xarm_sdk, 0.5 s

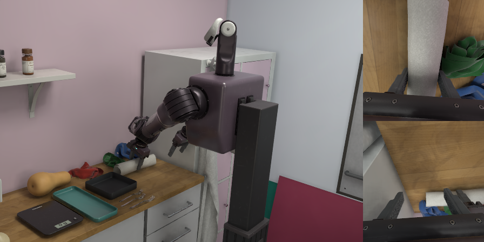R 448 -222 995, 47 0 -88, 1 100 1, 80. L 612 -91 915, 31 0 -95, 95 -3 31, 56. Base. Camera -764 1255 1708, 60 -75 -27, -77 -64 6
right.set_servo_cartesian([448.1, -221.5, 995.4, 179.6, 28.1, 179.4])
right.set_gripper_position(615)
left.set_servo_cartesian([612.4, -90.6, 915.1, 162.2, -0.5, 88.4])
left.set_gripper_position(429)
base.move(0.0, 0.0, 0.0)

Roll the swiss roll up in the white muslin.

right.set_servo_cartesian([448.0, -221.3, 995.5, 179.7, 28.1, 179.5])
left.set_servo_cartesian([603.5, -89.3, 943.9, 162.2, -0.5, 88.5])
left.set_gripper_position(418)
base.move(0.1, -0.2, 0.0)
